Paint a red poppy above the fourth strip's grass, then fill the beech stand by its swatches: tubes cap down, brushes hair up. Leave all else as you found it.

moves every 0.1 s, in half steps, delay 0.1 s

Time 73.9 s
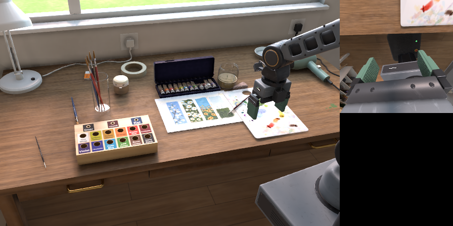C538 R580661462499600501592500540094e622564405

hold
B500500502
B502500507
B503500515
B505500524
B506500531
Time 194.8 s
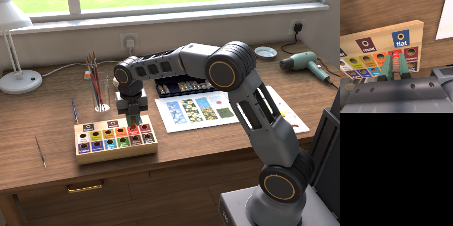C538 R475683472500600501597499525016e540602428

R500526500
R500534500
R501532502
R501514502
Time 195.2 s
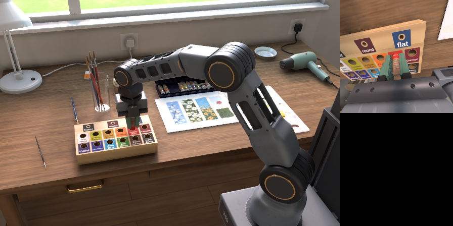C538 R475687472501600500597499526016e539604428

hold
R501498502500502500500
hold
R501498502500500500510
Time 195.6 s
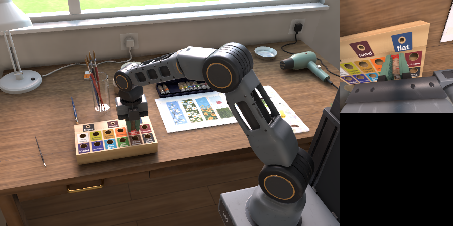C538 R475688472500600500597500525016e539604428

R500498500500500500509
hold
hold
R500498500
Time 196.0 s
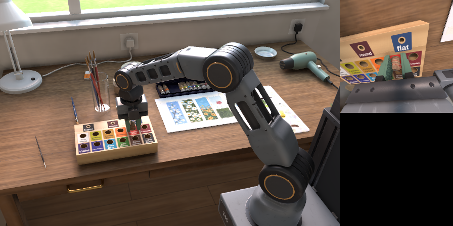C538 R475687472500600500597500525026e539604428

R500484500
R502468503
R506452517501500502500
R513448539502500503500
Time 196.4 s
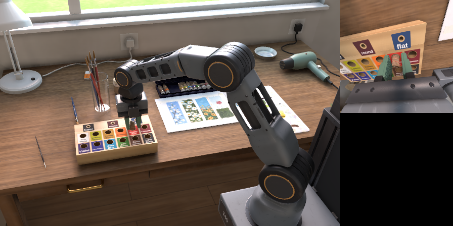C538 R475683473500600500597500525025e541602428

R526458569504500507497
R535476594505500511497
R541492607506500513500
R542502609506500513500
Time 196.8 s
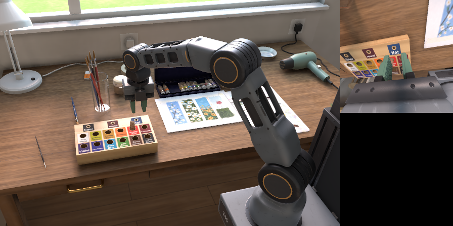C538 R481675489494600503597505525022e545602434

R540508610506502513500
R541510612506502513500
R540512610508502512500
R542514609508502512500
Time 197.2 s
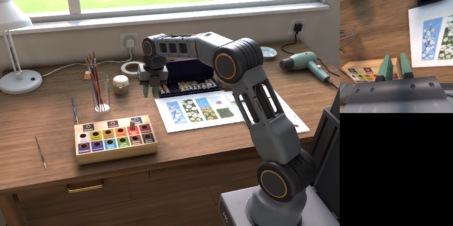C538 R490677512485599507596513524022e548608444

R542520609506502513500
R541524607506502513500
R537530602508502512500
R533530591507502510500
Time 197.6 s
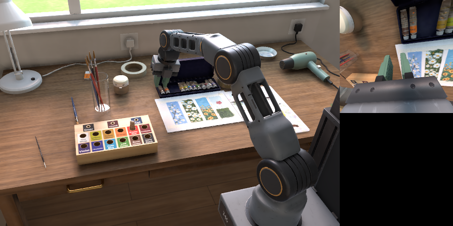C538 R499681535476597511595521524022e550619457

R525526567504502507500
R516516542503500505500
R506506520502500503500
R502502506
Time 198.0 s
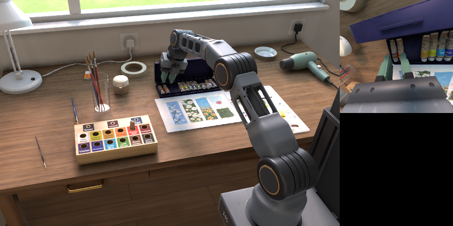C538 R504686547472595514594524524022e552628464

hold
hold
hold
hold
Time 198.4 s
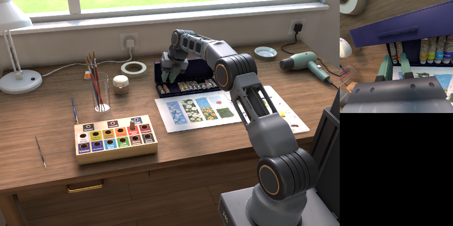C538 R504686548472595514594525524022e552627464

R499512503499500506500
R500524504497500514500
R502538506495502522500
R502542506495502525500
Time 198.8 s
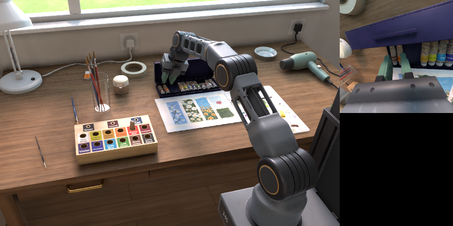C538 R504689548466593513592531523022e553629465

R500538504496500517500
R499528503497500507500
R500514500
R502508499500500500493
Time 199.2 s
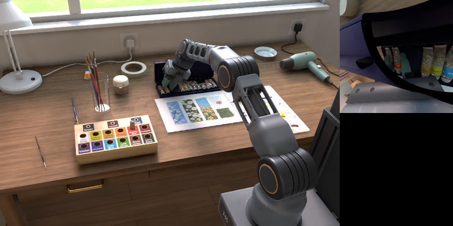C538 R504696549456589511589541522022e555631467

hold
R500504500
hold
hold
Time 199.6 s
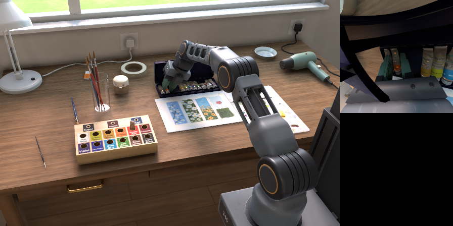C538 R504697549456589511589541522017e555631467

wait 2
R503498501500500500497
R506496501
R511496502
R514498503500500500510
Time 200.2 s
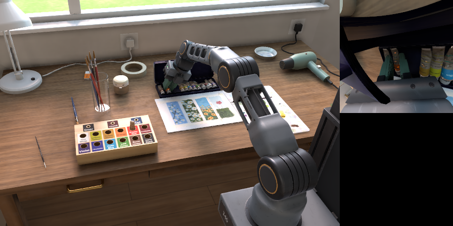C538 R505696549457589511589541522017e555631467

R509500503
hold
R500500500
hold
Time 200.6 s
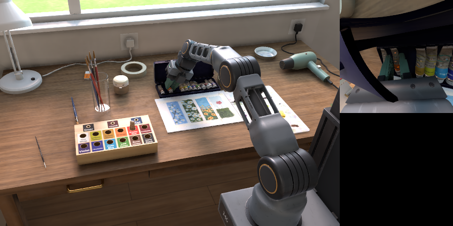C538 R506696550457589511589541522019e556631467

hold
R500502500500500496500
R498502501506500480500
R498504504511500462500
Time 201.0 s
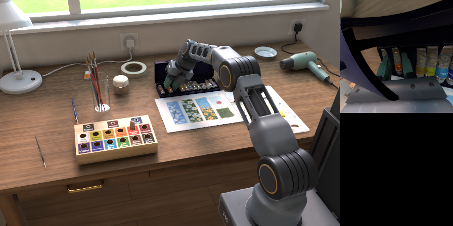C538 R506696550459591511590538522027e555631467

R496504505513500454500
R499506503511500455500
R500506500509500466500
R500506500506500480484
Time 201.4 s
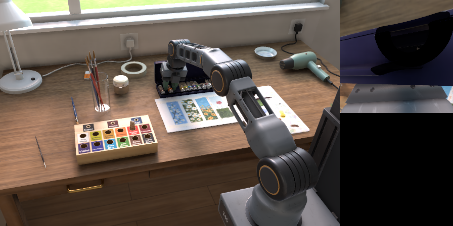C538 R506697550489598519597507524027e548635466

R498504501502500489500
R500502500
hold
hold
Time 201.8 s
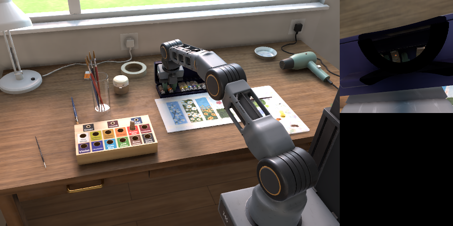C538 R506698550496598520597499524025e546637466

hold
hold
hold
R500500500500500500493
R500500500500500500504
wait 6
R500488500500500500490
R501476497
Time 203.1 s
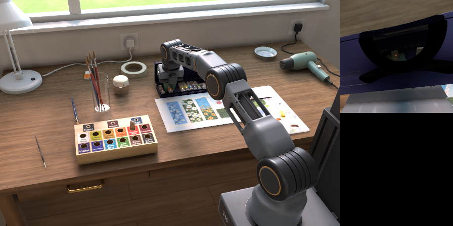C538 R506698550496598520597499524017e546637466

R502464482
R504460459
R510462427
R515472402
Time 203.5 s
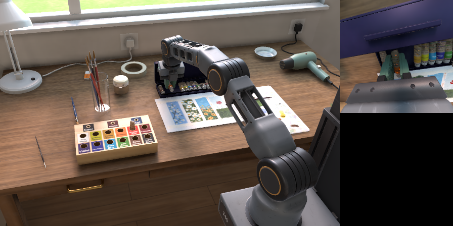C538 R507691545495598520597500524017e548623459

R519484385
R518492381
R519498378
R519502378
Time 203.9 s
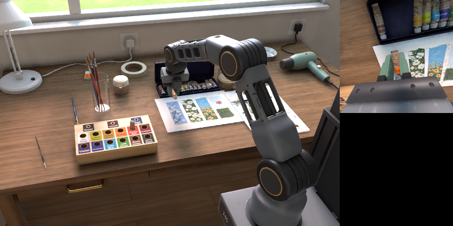C538 R510688521495598521597500524017e554603442

R519508378
R517510379
R518518381499498498500
R519524385
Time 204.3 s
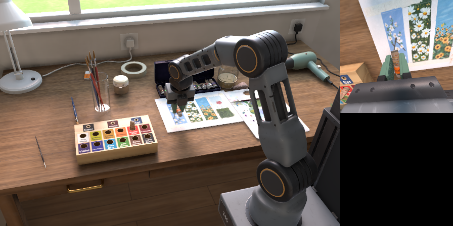C538 R514689495495598521597500524017e559593427

R517530401
R513534420
R506532451
R503526475498500501510
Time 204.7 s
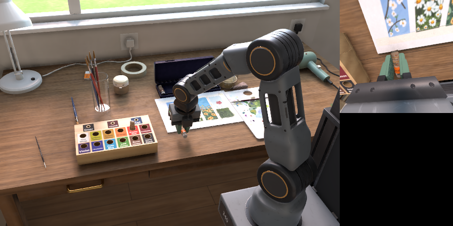C538 R517696476496598521597499525017e562590420

R502516492
R501508497500500500500
hold
hold
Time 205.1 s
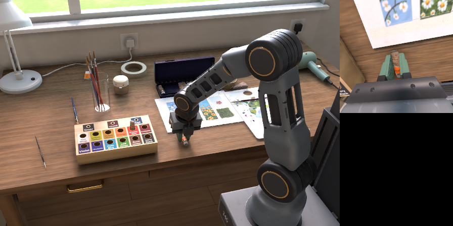C538 R517699474495598520597500525022e561591420

hold
R500498500497500499500
R502500499485500495500
R501500494468500492500
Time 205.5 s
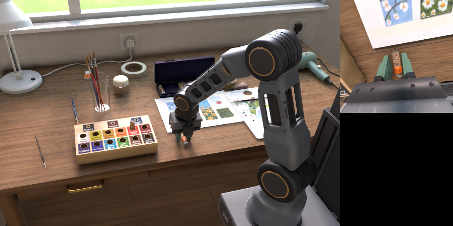C538 R517699474496598519597500525027e561591421

R501500494452500488500
R501496494440500484500
R501492497434500483500
R499490498433500484500
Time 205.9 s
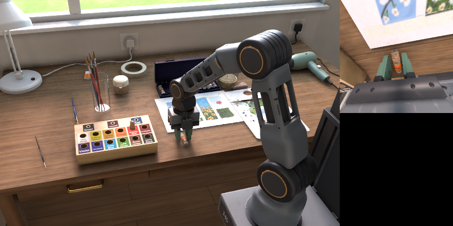C538 R518698473505598482597499525027e555597432

R498490501431500482500
R499492503431500482500
R500494504436500482500
R500496504439500483500
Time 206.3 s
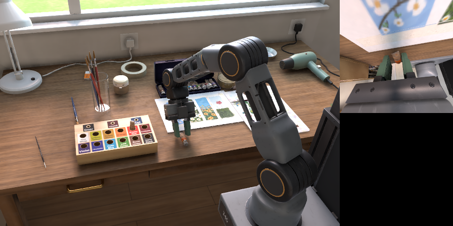C538 R517696473516577439597500525027e548611448

R499498506452500485500
R499498503468500492500
R500498500485500495500
hold
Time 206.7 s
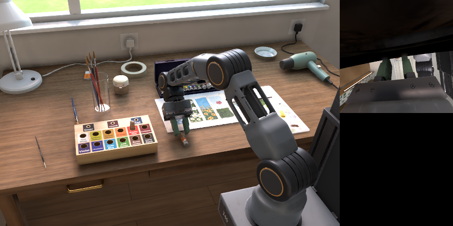C538 R517695474521554419597500526027e544622456

hold
hold
R500500500500500500473
hold
hold
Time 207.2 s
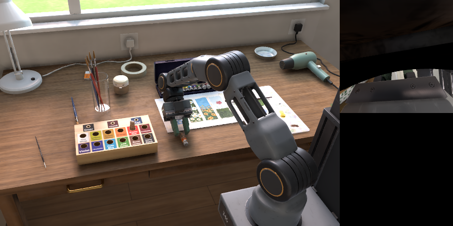C538 R517696474522553418597500526027e544622456

hold
hold
hold
R502496499503500501500
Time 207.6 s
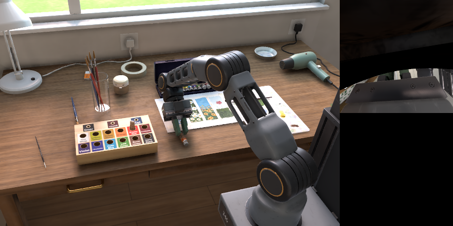C538 R517696474522553418597500526015e544622456

R501488497508500502500
R498474497519500504500
R492456495530500507500
R478440492535500510500
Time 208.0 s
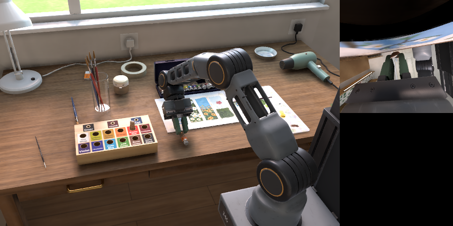C538 R517692474521561424597499526015e546614450

R456428488534500509500
R436426486534500509500
R425434484538500511500
R421446484546500513500
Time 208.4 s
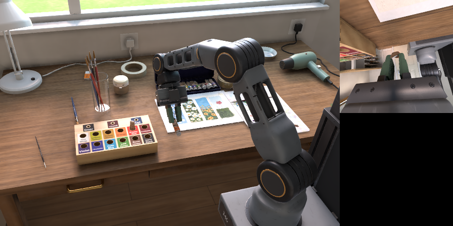C538 R507677471516580442597499525015e548603438

R416460485555500515500
R415470486560500516500
R416474488563500516500
R418478491564500518500
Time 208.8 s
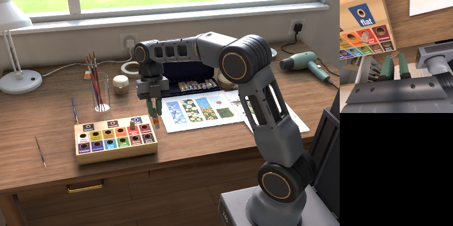C538 R489669468507597479597499525015e549597425

R425486494564500518500
R432498494563500516500
R437510495563500516500
R443520496559498514500
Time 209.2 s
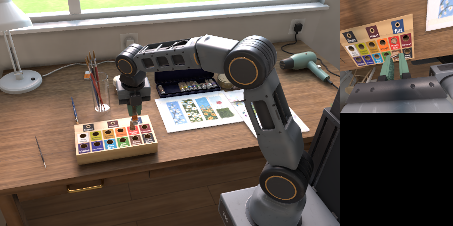C538 R474667466495597524597499524015e548594416

R457530497546498513500
R473536499530500509500
R488534500515500505500
R497526499
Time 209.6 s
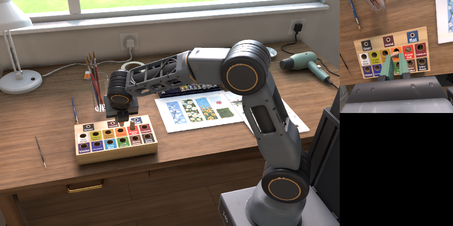C538 R466672466487585551597500524015e544596413

hold
hold
hold
R500508504
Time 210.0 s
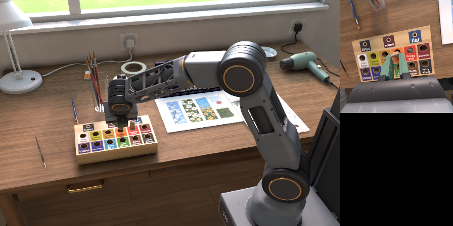C538 R465675466487585551597500525015e544596413

R498514508
R498514511
R499510513
R500508507
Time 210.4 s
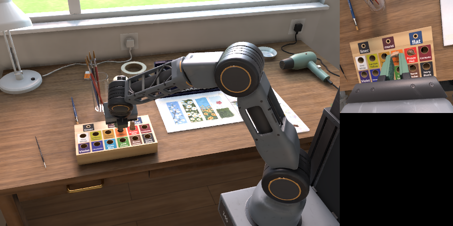C538 R465677468487585551597500525015e542597415

R499510503
R499516498
R501522497
R501522497
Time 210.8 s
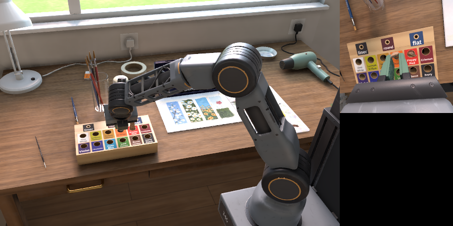C538 R465680468487585552597500525015e541598415

R501520497
R500526500
R500520500
R500512500
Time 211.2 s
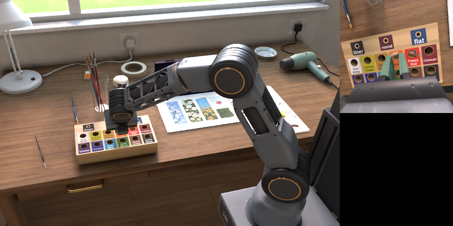C538 R465685467487585551597500525015e539599416

hold
R500500500
hold
R500500500500500500510
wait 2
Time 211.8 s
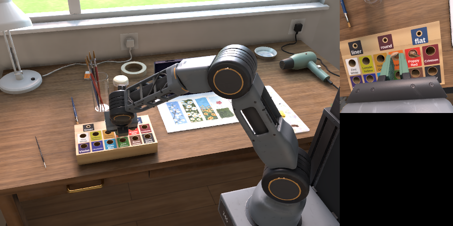C538 R465685467487585551597500525016e539599416

hold
R500496500
R500480500
R502462503
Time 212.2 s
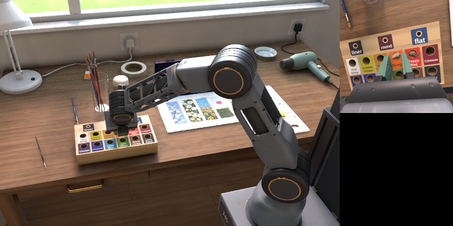C538 R465684468487585551597500525025e540599416

R511444524497500502500
R520440549492500503497
R532448579488500503500
R541462600486500504500
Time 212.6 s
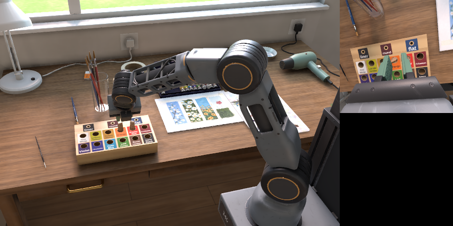C538 R469672477486587547597503525025e546596418

R546478611485500507500
R547492613484500508500
R548506614483498506500
R548514614483498506500
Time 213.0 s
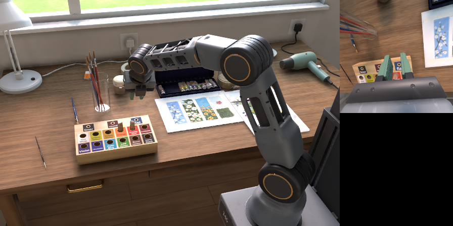C538 R479670501481591536596510524022e548598429

R548516614484498505500
R548518614485498507500
R547528610485498507500
R545540607485498507500
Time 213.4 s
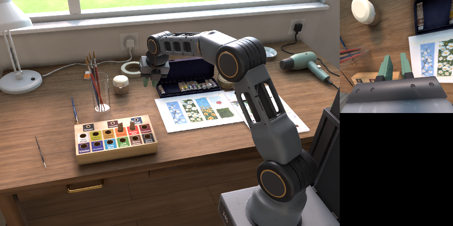C538 R489674525476594525595518524022e549608445

R542548602485498507500
R539552594487498506500
R528544570491498504500
R518528543
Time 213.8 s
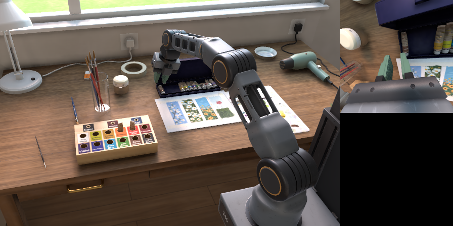C538 R497684544472595515594524524022e549625461

R508512519498500501500
hold
hold
hold
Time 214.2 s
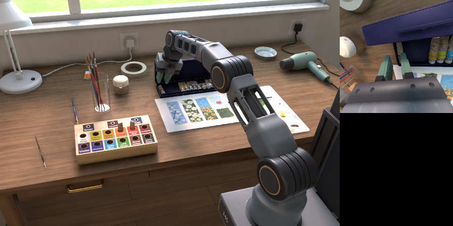C538 R498686546472595514594525524022e549629463

hold
R500500500
R501506502499500503500
R500516504498500511500
R502530506495500518500
R503540508494500523500
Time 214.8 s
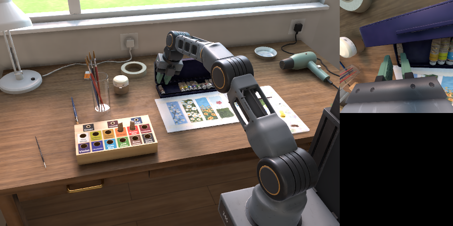C538 R498688547467593513593530523022e551630464

R503542508496500519500
R502534503498500511500
R499522498
R500510500
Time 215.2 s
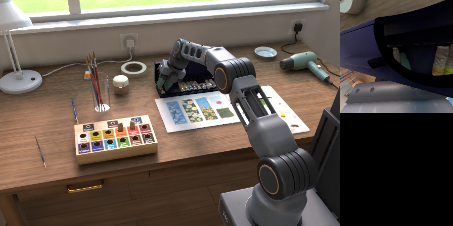C538 R499696548457590510589540522022e552632466

R500504500500500500492
hold
hold
hold
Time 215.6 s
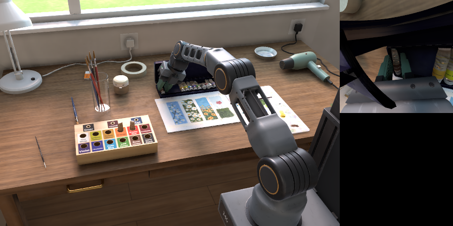C538 R499697548457590510589540522017e552633466

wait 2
R500500500
R506498501
R511498502
R517498504
